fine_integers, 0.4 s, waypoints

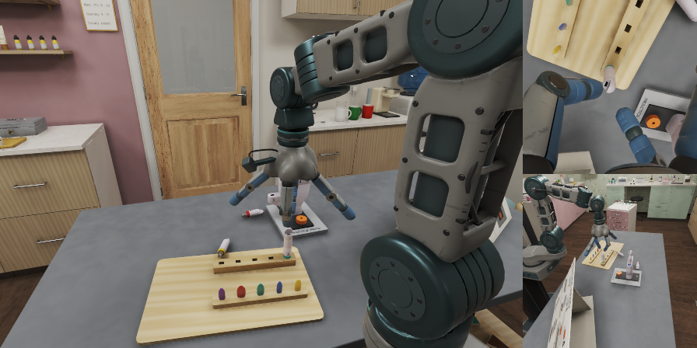R 502 103 1004, 0 0 -100, 87 -49 1, 29, tips 0 -24 158, 124 0 138, 0 24 157, -124 0 138. Base. Camera 34 297 1322, 88 -25 -41, -27 -96 0
50238,10287,100377,27052,15869,26,2881,0,-2410,15761,12355,0,13844,0,2371,15706,-12398,0,13818,0,0,0

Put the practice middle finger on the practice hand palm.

50206,10303,95465,27106,15814,15,2885,0,-2406,15764,12329,0,13866,0,2446,15711,-12359,0,13825,-4,1,1
